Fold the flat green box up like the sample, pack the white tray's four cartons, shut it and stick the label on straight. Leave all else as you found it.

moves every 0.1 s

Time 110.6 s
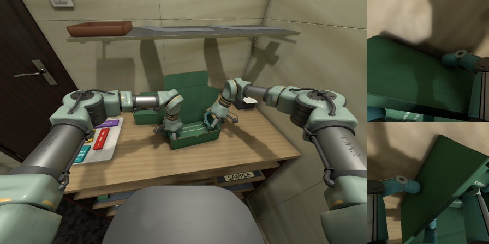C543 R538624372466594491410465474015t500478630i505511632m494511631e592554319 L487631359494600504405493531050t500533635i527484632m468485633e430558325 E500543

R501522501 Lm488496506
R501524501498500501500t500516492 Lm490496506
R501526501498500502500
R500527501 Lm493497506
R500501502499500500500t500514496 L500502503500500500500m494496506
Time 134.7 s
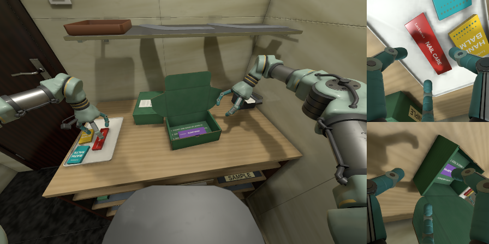C543 R556599376451586485418449475086t500449646i544526646m456525646e595545315 L397615354500600500401500484076t500547647i540477647m460477647e374550287 E500543

L500526499t500496499i496503499m504502499
L501522499t500488498i487508497m513507497
L501517499t500503501i505497501m495497501
L501512499
L500506499t500506501i508495502
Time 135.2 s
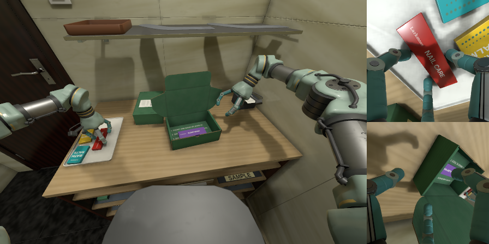C543 R556599376451586485418449475086t500449646i544526646m456525646e595545315 L397626354500600500401500484068t500543647i536480646m464479646e374555287 E500543

hold
Li501499500m499499500
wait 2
Lt500495500i496502500m504502500
hold
Lt500495500i496502500m504503500
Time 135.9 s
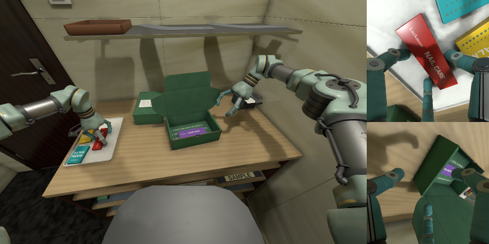C543 R556599376451586485418449475086t500449646i544526646m456525646e595545315 L397627354500600500401500484064t500540647i535480647m465479646e374555287 E500543

Lt500495500i496503500m504503500
Lt500495500i496503500m504503500
Lt500495500i495503500m504502500
Lt500498500i495502500m504502500
Lt500500499i499500500m504502500
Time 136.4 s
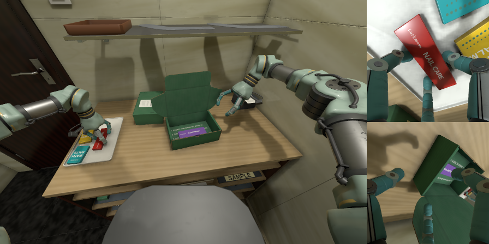C543 R556599376451586485418449475086t500449646i544526646m456525646e595545315 L397627354500600500401500484055t500536647i530482647m469482647e374555287 E500543

Li501500500m504503500
Lm504503500
Lt500496500i496503499m502502499
Lt500492499i491506498m506504498
Lt500491498i490506497m506505497
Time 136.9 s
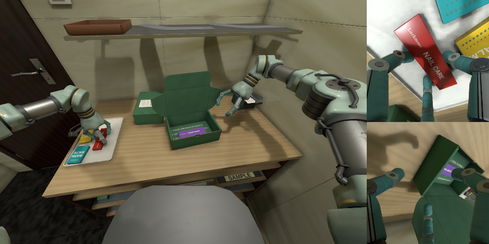C543 R556599376451586485418449475086t500449646i544526646m456525646e595545315 L397627354500600500401500484052t500536647i529483647m472483646e374555287 E500543

Lm507505498
L501497499t500491498i495505498m506506498
L501494499t500492498i495505498m505505498
L501487499i497505499m503505499
L501480499
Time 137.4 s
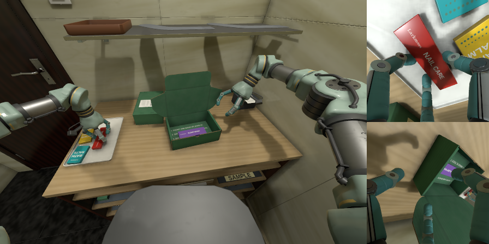C543 R556599376451586485418449475086t500449646i544526646m456525646e595545315 L397624354500600500401500484045t500535646i523483645m477484645e374555287 E500543

L501471499
L501463499i498506499m501505499
L500465498
L500479498
L500492499500500499500
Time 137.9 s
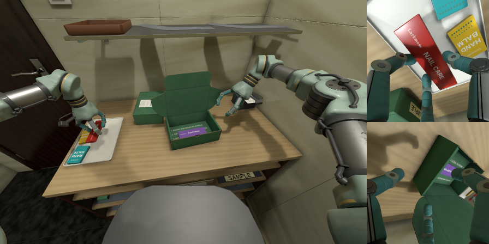C543 R556599376451586485418449475086t500449646i544526646m456525646e595545315 L397612353500600500401500484045t500535646i523484645m477484645e374548286 E500543

L501498499i499507499m501506499
hold
hold
L502482499
L507468498500502501500
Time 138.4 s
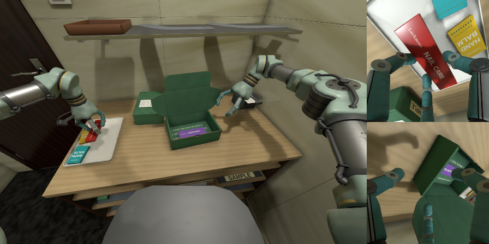C543 R556599376451586485418449475086t500449646i544526646m456525646e595545314 L397608353501600500401501484045t500535647i524484646m477484645e374548286 E500543

L527465497500509501500e510479509
L548476494500517500500
L564487493500522500500
L570495493500524500500m500505499
L572498493500526500500
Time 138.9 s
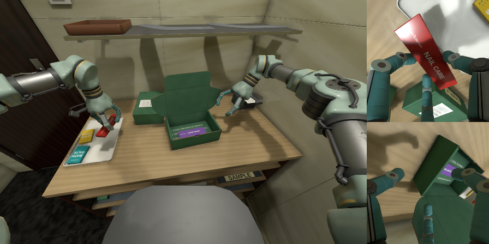C543 R556599376451586485418449475086t500449646i544526646m456525646e595545315 L418600352500600500400500510045t500535647i524484646m477484645e380541292 E500543

L573499492500526500500
L572498491500526500500
L572498491500525499500
L572498492500525499500i499507499m499506500
L572499493500525499500
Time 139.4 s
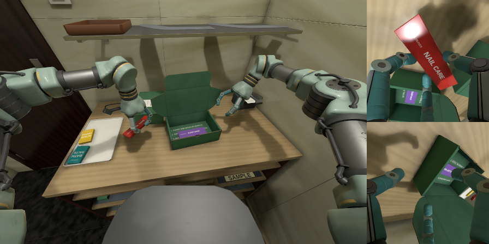C543 R556599376451586485418449475086t500449646i544526646m456525646e595545315 L456600348500600500416500554045t500536647i524484646m476485646e396539306 E500543

L572499497500526500500
L572499501500526500500
L571498509500526500500
L569498515500525499500
L568498520501525499500
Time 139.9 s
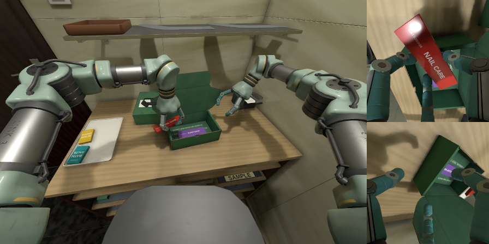C543 R556599376451586485418449475086t500449646i544526646m456525646e595545314 L490600352500600499445500584045t500536647i524485646m476485646e423537319 E500543

L566500520501525499500
L561508519501523500500
L552518516501519500500
L533530510501513500500
L515538504
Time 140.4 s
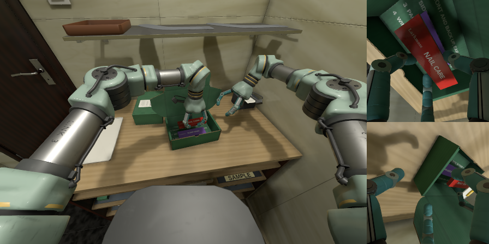C543 R556599376451586485418448475086t500449646i544526646m456525646e594545314 L513608359499600500474500596045t500536647i524485646m476485646e452541323 E500543

L502539501500502499500
L499534499
L498526499
L499519498
L499510498
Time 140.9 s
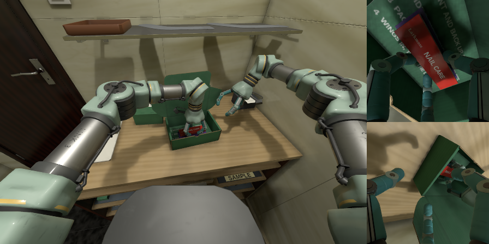C543 R556599376451586485418448475086t500449646i544526646m456525646e594545314 L514623360500600499474500597045t500536647i524485646m476485646e454551323 E500543

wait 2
L499498499
hold
Lt500493498i500504499m500504499
Lt500498500i500502500m500501500
Lt500501500i501500500m499500500
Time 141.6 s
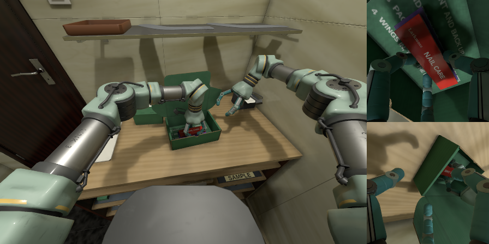C543 R556599376451586485418448475086t500449646i544526646m456525646e594545314 L514623360500600500474500597046t500537647i524484646m476485646e454552324 E500543

Lt500502500i502499500m498499500
Lt500503500i503498500m496498500
Lt500503500i504498500m495498500
Lt500511500i514493501m486493501
Lt500517500i520490501m481490501
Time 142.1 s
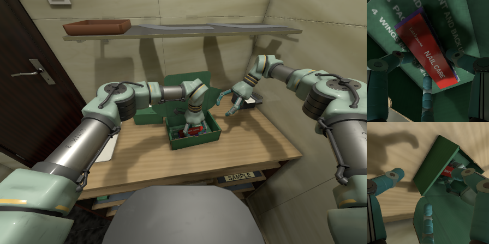C543 R556599376451586485418448475086t500449646i544526646m456525646e594545314 L514623360500600500474500597064t500545647i532480646m467481646e454552324 E500543

Lt500512500
Lm489494500
hold
hold
L499497499i501500500
L499486499
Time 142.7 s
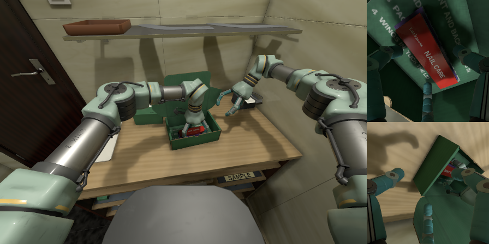C543 R556599376451586485418448475086t500449646i544526646m456525646e594545314 L514623360500600500474500597091t500554647i546473647m453473647e454552324 E500543

L499473499
L498459498
L494452496500498500500
L477453491500492500500
L458462485500485500500
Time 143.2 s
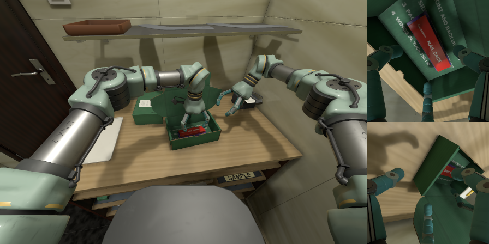C543 R556599376451586485418448475086t500449646i544526646m456525646e594545314 L513608359500600500473500596091t500554647i546473647m453473647e450541323 E500543

L440477480500480500500
L432490478500477500500
L428498477500475500500
L428500478499475500500
L428499485499475500500
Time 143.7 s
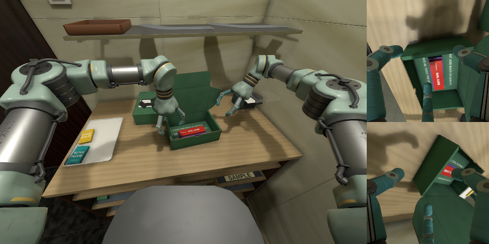C543 R556599376451586485418448475086t500449646i544526646m456525646e595545314 L481600349500600501438500579091t500554647i546473647m453473647e418537317 E500543

L427499492499475500500
L426499500499475500500
L426499505500475500500
L426499508500475501500
L427499508500476501500
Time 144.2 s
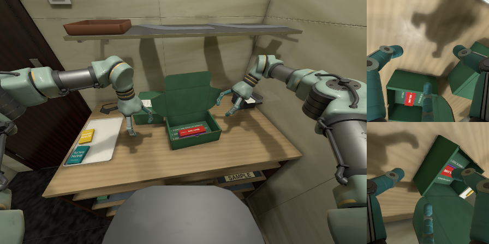C543 R556599376451586485418449475086t500449646i544526646m456525646e595545314 L450600349501600500414501551091t500554647i546473647m453473647e392539303 E500543

L427499507500476500500
L427499507500475500500
L426499507500475501500
L427499508500475501500
L427499508500476500500
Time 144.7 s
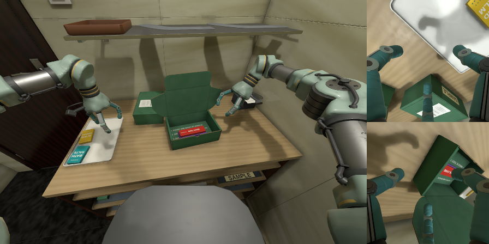C543 R556599376451586485418449475086t500449646i544526646m456525646e595545315 L412600354501600500400501508091t500554647i546473647m453473647e378541291 E500543

L428499508500476500500
L432500507500477501500
L439503506500479501500
L453515504500484501500
L469526502500489501500
